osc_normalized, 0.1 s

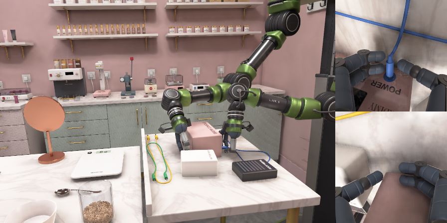R 693 -152 21, -8 30 -95, -32 -91 -26, 24, tips 0 -21 129, 12 20 131, -12 20 131. L 529 -121 14, 6 -35 -94, 37 88 -30, 18, tips 0 18 129, 12 -17 131, -12 -17 131. Base. Camera 1126 575 401, -43 -87 -24, -89 45 -3

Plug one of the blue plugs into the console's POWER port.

[0.000, 0.000, 0.000, 0.000, 0.000, 0.000, 0.61, 0.000, 0.000, 0.000, 0.000, 0.000, 0.000, 0.000, 0.000, 0.000, 0.000, 0.000, 0.000, 0.000, 0.000, 0.000, 0.85, 0.000, 0.000, 0.000, 0.000, 0.006, 0.000, 0.000, 0.006, 0.000, 0.000, 0.000, 0.000]
